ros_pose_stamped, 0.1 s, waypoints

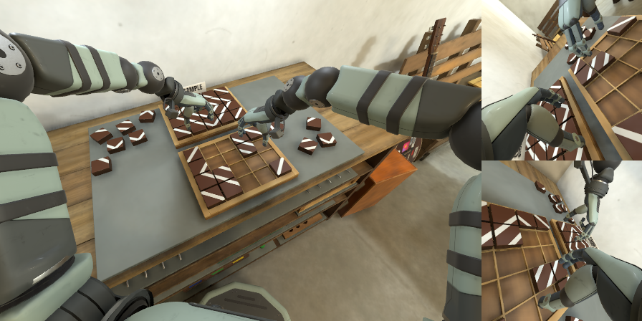R 544 48 103, -1 0 -100, 42 91 0, 65, tips 13 0 105, 20 78 106, 6 78 105, -8 34 55. L 585 225 103, 0 0 -100, -75 66 0, 65, tips 13 0 105, 20 -79 105, 6 -78 106, -9 -34 56. Base. Camera 130 14 522, 61 10 -79, 17 -99 0
right_pose: {position: {x: 0.5443, y: 0.0478, z: 0.1029}, orientation: {x: -0.212, y: -0.977, z: 0.000, w: 0.004}}
right_gripper: {position: 0.0651}
right_thumb: {thumb_x: 0.0127, thumb_y: 0.0002, thumb_z: 0.1047}
right_index: {index_x: 0.0203, index_y: 0.0776, index_z: 0.1056}
right_middle: {middle_x: 0.0056, middle_y: 0.0783, middle_z: 0.1053}
right_ring: {ring_x: -0.0082, ring_y: 0.0340, ring_z: 0.0555}
left_pose: {position: {x: 0.5846, y: 0.2248, z: 0.1030}, orientation: {x: -0.410, y: 0.912, z: 0.001, w: 0.001}}
left_gripper: {position: 0.0652}
left_thumb: {thumb_x: 0.0127, thumb_y: -0.0004, thumb_z: 0.1046}
left_index: {index_x: 0.0197, index_y: -0.0786, index_z: 0.1054}
left_middle: {middle_x: 0.0056, middle_y: -0.0779, middle_z: 0.1057}
left_ring: {ring_x: -0.0087, ring_y: -0.0335, ring_z: 0.0555}
base: {forward: 0.0000, left: 0.0000, turn_left: 0.000}

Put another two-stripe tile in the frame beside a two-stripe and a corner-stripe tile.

right_pose: {position: {x: 0.5735, y: 0.0357, z: 0.0940}, orientation: {x: -0.346, y: -0.938, z: 0.000, w: 0.005}}
right_gripper: {position: 0.0650}
right_thumb: {thumb_x: 0.0128, thumb_y: 0.0011, thumb_z: 0.1047}
right_index: {index_x: 0.0203, index_y: 0.0769, index_z: 0.1054}
right_middle: {middle_x: 0.0056, middle_y: 0.0785, middle_z: 0.1053}
right_ring: {ring_x: -0.0082, ring_y: 0.0341, ring_z: 0.0540}
left_pose: {position: {x: 0.5857, y: 0.2698, z: 0.1034}, orientation: {x: -0.527, y: 0.850, z: 0.001, w: 0.000}}
left_gripper: {position: 0.0649}
left_thumb: {thumb_x: 0.0128, thumb_y: -0.0007, thumb_z: 0.1047}
left_index: {index_x: 0.0206, index_y: -0.0779, index_z: 0.1053}
left_middle: {middle_x: 0.0057, middle_y: -0.0777, middle_z: 0.1057}
left_ring: {ring_x: -0.0087, ring_y: -0.0335, ring_z: 0.0556}
base: {forward: 0.0000, left: 0.0005, turn_left: -0.001}
